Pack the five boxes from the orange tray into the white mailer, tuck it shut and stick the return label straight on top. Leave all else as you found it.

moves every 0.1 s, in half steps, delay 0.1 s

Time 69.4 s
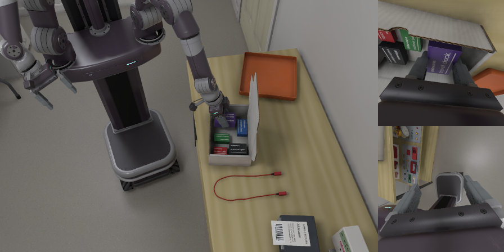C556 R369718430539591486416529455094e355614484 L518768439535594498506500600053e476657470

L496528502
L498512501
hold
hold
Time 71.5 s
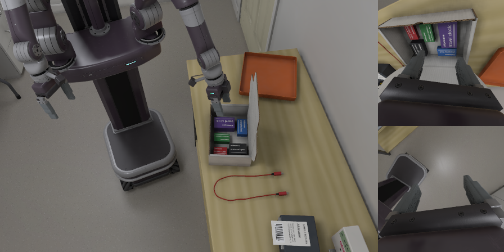C556 R370721422514597479470484406094e355614481 L515746438525595479540509591069e474635480

R502502486486468516500 L489480501493532483500
R503502487488468515500 L487480500493532481500
R502502486487468514500 L487480500493532481504
R502502486486468512500e501498497 L486482503494530480500e463514542
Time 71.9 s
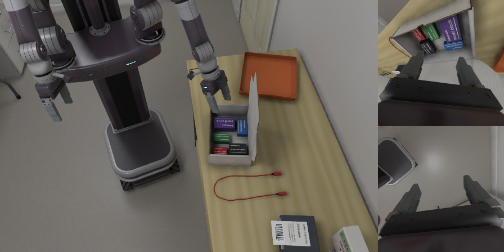C556 R370722419509596473497473404094e355615480 L513741438530590467563508577072e470633485

R503502485486468512500e501498497 L486484503495530478503e456520550
R503502485487468509500e502500490 L484484504495530478500e461518543
R504502482485468510500e503498487 L484484504496530479503e472506533
R504502482485468510500e501500488 L482484505496530484500e494486514
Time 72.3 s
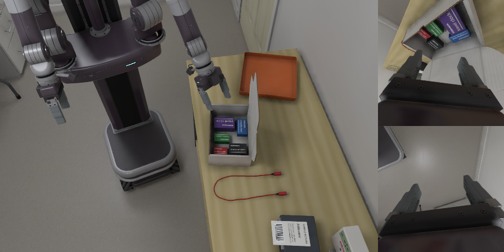C556 R371722415509593465523464410094e355615478 L510738438535583456580499561079e462636494

R506502481485468510500e502502490 L479486507494534489503e512470498
R505500479484468513500e502502490 L476486506492536493500e524468494
R506502481484468513500e500506496 L473486505492536497503e525474496
R504502482484468513500e500508496 L471486506491536500500
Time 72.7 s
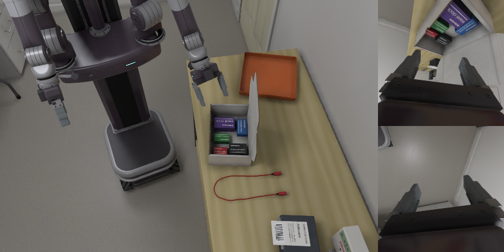C556 R372723411511590457547457423094e356615475 L506735439530577444592493539085e463631496

R503500485485470515500e503506492 L470486507490536503503
R504500482485470515500 L469486509491536505500
R504502482485470515500 L471488508492536506503
R504502482484470517500 L472488508493536508500
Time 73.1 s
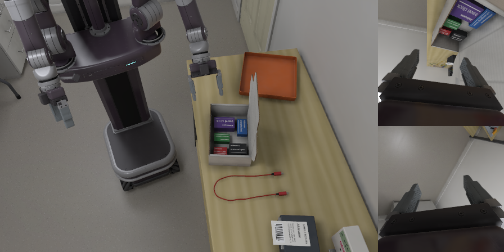C556 R374724407513586450569456442094e357617473 L499732440512573433599495513091e468628497

R504500482484470517500 L475488508495534507500
R505500484484472517500 L483494507497520504500
R505500484486472516500
R504502482488470515500 L498498501
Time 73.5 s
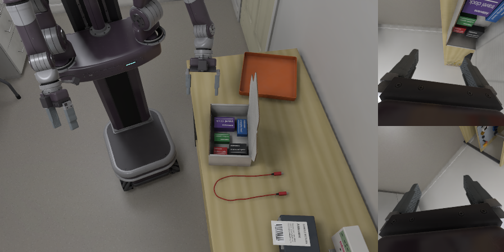C556 R375724402515580442586461468094e358618469 L494730441493571430600500490094e472627498

R506504481489468513500
R505502488492480506500
hold
hold
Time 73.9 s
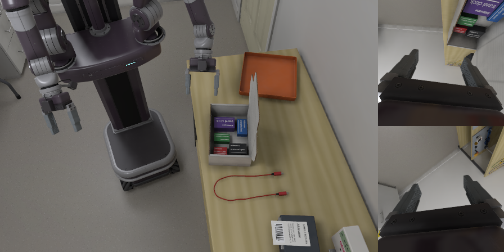C556 R376725399519578440593466486094e358619466 L494729441493571430600500490094e472627498

hold
hold
hold
R496498502 L501498502
hold
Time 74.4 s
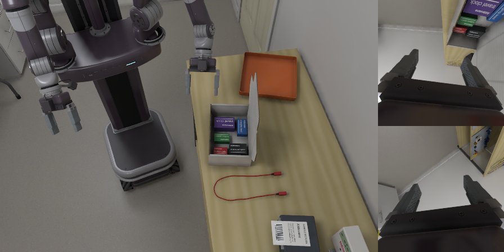C556 R376725399519578440593466486094e358619466 L494729441493571430600500490094e472627498

R498498501
L500500500
hold
hold
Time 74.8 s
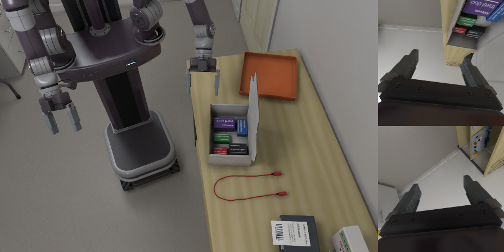C556 R376725399519578440593466486094e358619467 L494730441493571430600500490094e472627498

B502498505
B504494514
B508490524
B511487533
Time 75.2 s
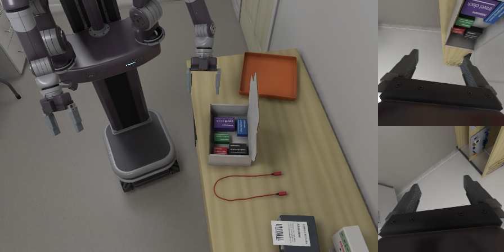C556 R379724397521578441593466489094e358619465 L495730443495571429600500493094e472627499

B514483541
B517480549
B520477557
B522475564
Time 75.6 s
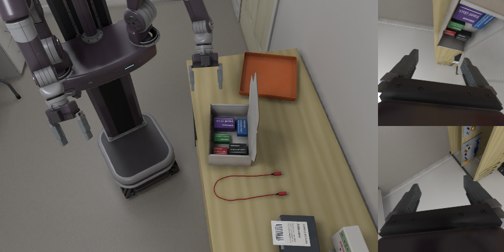C556 R389725387529578444594466501094e360619453 L499729448505571429600500507094e469627500

B524473569
B525471573
B527469577
B528469580
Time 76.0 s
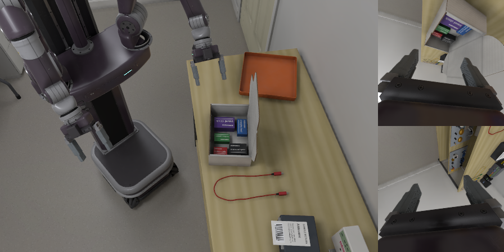C556 R410725374540578451592466521094e367619433 L504730457520571432596500528094e463627502

B528469580
B528469579
B527469578
B526470576
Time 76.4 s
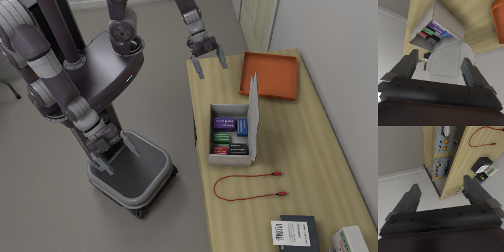C556 R435725365550578463584466543094e379619412 L506729469536571439586500550094e456627502

B525472573
B523474567
B521476560
B518479552
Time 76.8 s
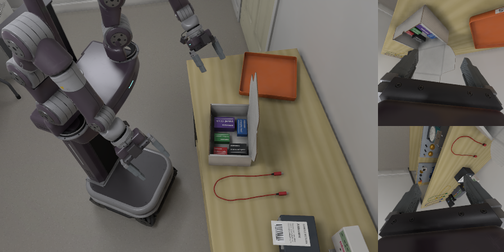C556 R459725363557578474573466560094e395619397 L506730479548571448574500568094e450627502

B516481546
B513485537
B509488529
B506492519
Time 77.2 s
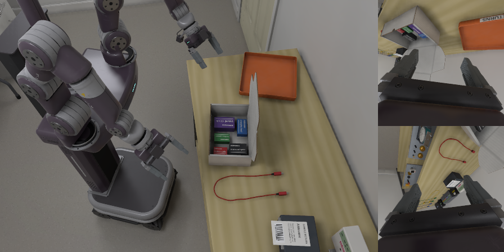C556 R475725364560578483564466569094e408619387 L506730486555571455564500577094e446627500

B503496509
hold
hold
L498498501
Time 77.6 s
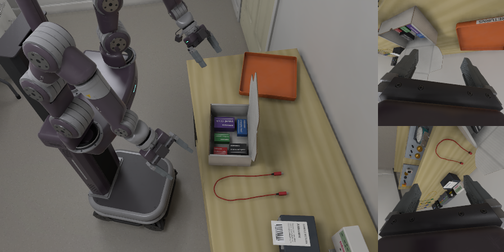C556 R476725365561578483563466570094e410619387 L505730487555571456562500578094e445627500

hold
hold
hold
hold
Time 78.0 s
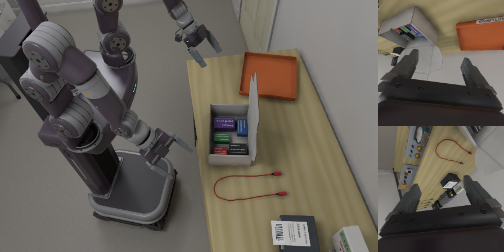C556 R476725365561578483563466570094e410619387 L505729487555571456562500578094e445627500

R522500502495486496494
R544502502493472490489
R553504502493466490500
R555504505494464489494
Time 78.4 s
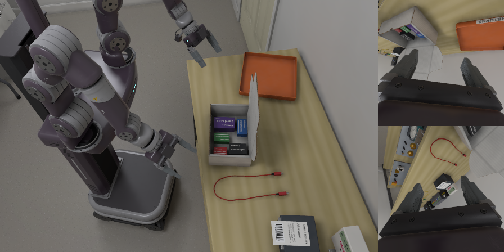C556 R484725365566574491548467581083e416621383 L505729487555571456562500578094e445627500

R553502506497464486500
R550502506499466485495
R550502506499466485500
R548500506501464484495
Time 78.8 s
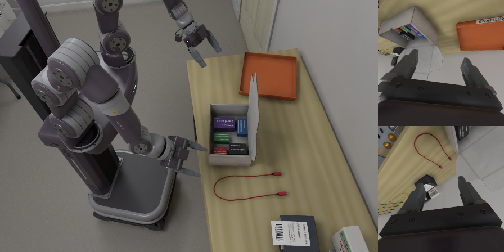C556 R494727366573568506526465590072e424624378 L505729487555571456562500578094e445627500

R547500507502464486500
R544500507502466486495
R541500506502466486500
R539500507499466485496
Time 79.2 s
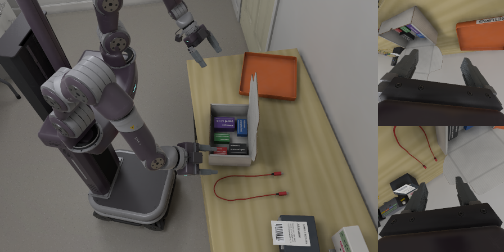C556 R506727368575560529494463593062e434631368 L505729487555571456562500578094e445627500

R537500506499466485500
R534500505498466488496
R532502506496466488500
R532500506495466487496
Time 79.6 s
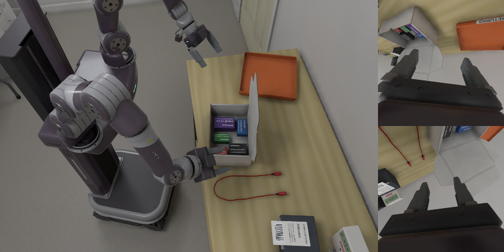C556 R513728369571554545470466589054e440637364 L505729487555571456562500578094e445627500

R528500506494466488500
R528500506492466488497 L504498498500502500495
R527502504492466488500 L527500486495514498500
R525504505491466491496 L552502473490528498495
